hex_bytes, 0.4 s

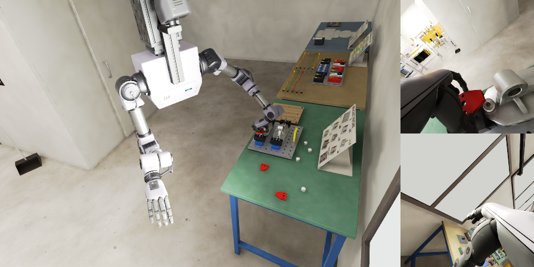R -231 747 511, 9 84 -54, 36 -53 -77, 96, tips 15 -12 123, 26 105 124, 5 106 125, -16 106 122, -40 102 103. L 294 1047 1341, 0 100 0, 94 0 -35, 29, tips 15 -17 110, 24 -76 111, 5 -45 63, -12 -43 55, -28 -40 51. Base. Camera 1152, -8 60 80, 99 13 0

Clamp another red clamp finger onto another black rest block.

8008008008008008000008008008008008008008008008008008008008008008008237FC82180B801834DB1800800800800800800800800800800800800800800800800800800
